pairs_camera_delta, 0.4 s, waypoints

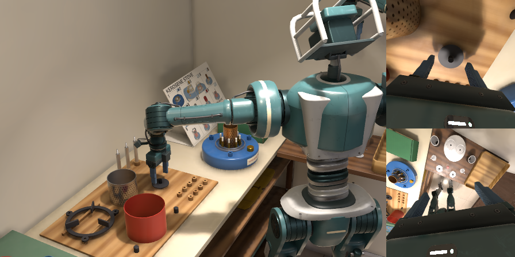R 611 -368 1939, 3 89 46, 99 -8 9, 110. L -133 187 1913, 2 89 46, 48 -41 77, 75. Base. Camera 1101, -3 -89 -46

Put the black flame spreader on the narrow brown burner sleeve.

R: position x=+0 y=+0 z=+0 | L: position x=+1 y=+20 z=+11 grip=-40 | base forward=+0 left=+0 turn_left=+0.0
